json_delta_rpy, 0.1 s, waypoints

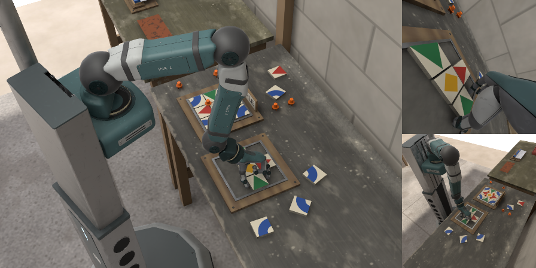R 354 -282 28, -10 -34 -94, 95 -31 1, 42, tips 15 8 124, 16 85 126, 6 44 63. Base. Camera -341 -928 1340, 40 53 -75, 74 -67 -7

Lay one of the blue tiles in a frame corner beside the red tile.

{"arm": {"position": {"x": -0.5, "y": -2.7, "z": 18.9}, "rotation": {"roll": 0.6, "pitch": 0.2, "yaw": 0.4}, "grip": 0.45, "thumb": {"thumb_x": -0.2, "thumb_y": -1.6, "thumb_z": 0.0}, "index": {"index_x": 0.0, "index_y": 1.4, "index_z": 0.0}, "middle": {"middle_x": 0.0, "middle_y": 0.0, "middle_z": 7.0}}}
